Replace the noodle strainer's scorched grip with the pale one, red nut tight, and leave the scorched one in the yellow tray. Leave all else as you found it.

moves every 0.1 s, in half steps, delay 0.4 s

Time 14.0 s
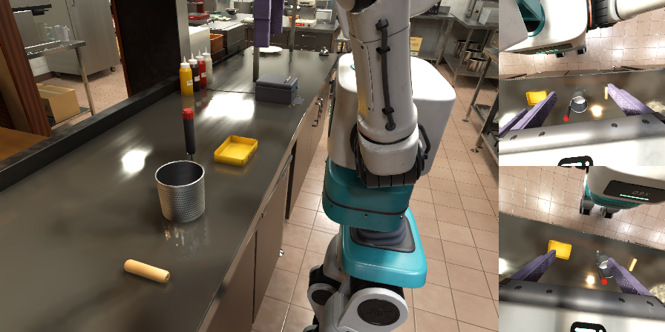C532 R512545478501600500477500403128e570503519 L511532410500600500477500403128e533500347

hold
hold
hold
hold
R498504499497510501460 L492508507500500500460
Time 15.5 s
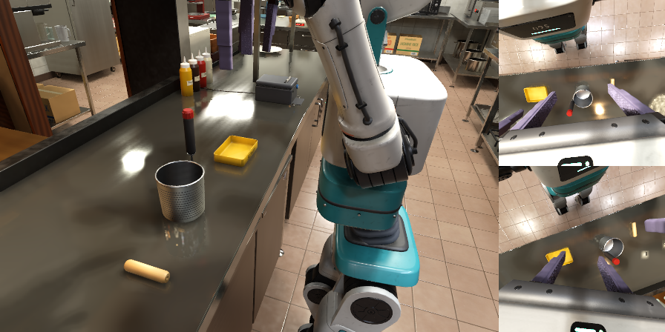C532 R506553477490599489424485437080e568510530 L495547424501600499472500404121e520503357

R479538493459586492500e520536535 L429574566502506501500
R480538494456584490500e521534534 L434566560501506503500
R480538496454584489500e518540534 L446554551
R480536494451582485500 L461538536502502501500
R480536491449578482500 L474524523502502501500
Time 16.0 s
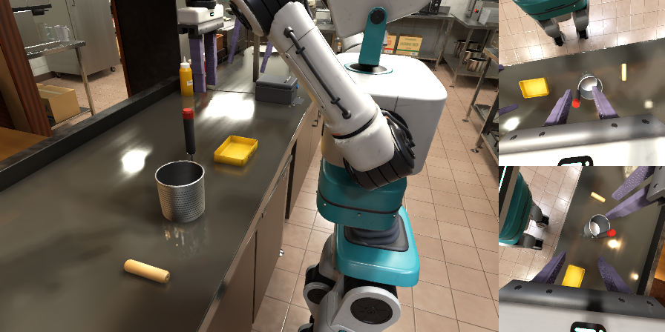C532 R500564475474593475405479522080e571520542 L476568442501600499467500406050e507512375

R479536493447576481500e515540526 L485512510
R480536494443576479500
R482536495441572475500e516544525
R482536495439568474500e513548523
R480536496438566472500
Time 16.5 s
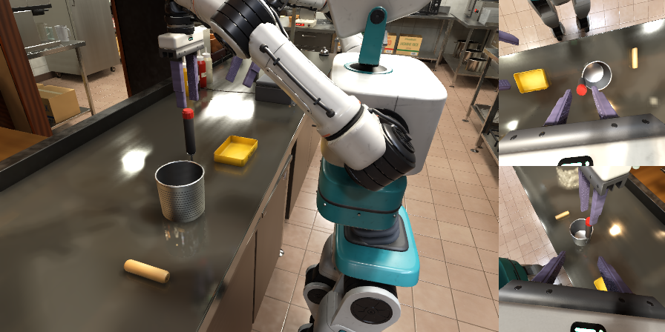C532 R494574474460583461449515585080e576530550 L463581454501600499463500407050e501523390

R480536494436564471500e511544517
R480536494433562469500e509546516
R482536495431558468500e509550516
R481536497430554465500e507544513
R480534496427550463500e503546511
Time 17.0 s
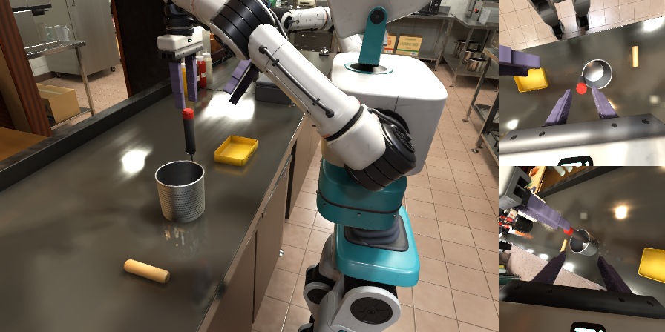C532 R489584472447569450518566573080e580542557 L462581454500600500463500407050e501523390

R480532494425548462500e499542506
R481530492429542462500e496544507
R488518493452528475500e494532503
R492508498477514488500e496518503
R496502498488506493500
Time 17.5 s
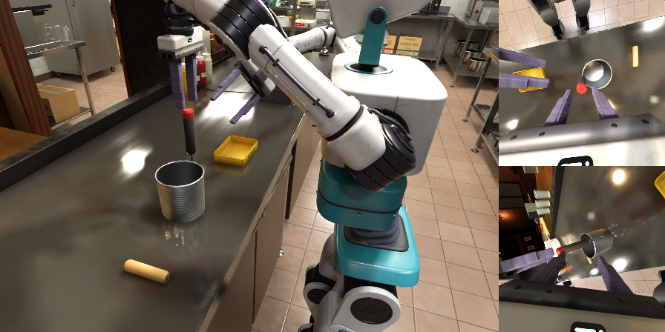C532 R483594471437551441564577499080e582555561 L462581454500600500463500407050e501523390

R496502498489504494500
R495502497489504494500
R495502497489504494500
R497502496489506494500
R497502496489506494500
